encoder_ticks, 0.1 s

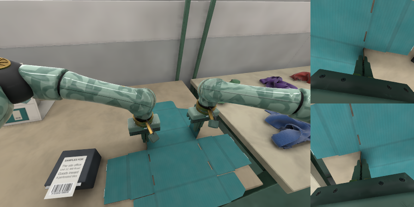R joints 100 41 -96 102 118 -99 79, 511 -189 856, -1 1 -100, -22 98 1, 2. L joints 113 17 -112 104 118 -83 121, 457 41 856, 1 0 -100, -22 98 0, 2. Torso joints 240. Base. Head 0 41. Camera 194 0 1282, 76 0 -66, 0 -100 0
3184,2519,951,3209,3387,920,2945,2,3329,2244,778,3236,3396,1109,3422,2,240,0,0,2048,2049,2513

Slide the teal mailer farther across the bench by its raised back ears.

3190,2510,950,3196,3389,915,2954,0,3331,2240,780,3214,3411,1097,3402,0,240,0,0,2048,2047,2514
